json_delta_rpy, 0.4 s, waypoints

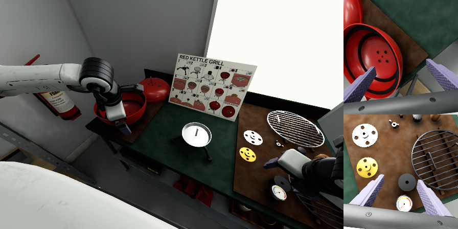R 385 -289 72, 34 -19 -92, -54 -84 -2, 84. L 395 335 136, 28 26 -92, -67 -63 -39, 128. Base. Camera 146 27 501, 66 23 -72, 33 -94 0

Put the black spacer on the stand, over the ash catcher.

{"right": {"position": {"x": -5.0, "y": -4.1, "z": -3.9}, "rotation": {"roll": -0.6, "pitch": 1.1, "yaw": -15.9}}, "left": {"rotation": {"roll": -0.4, "pitch": -0.1, "yaw": -0.4}}}
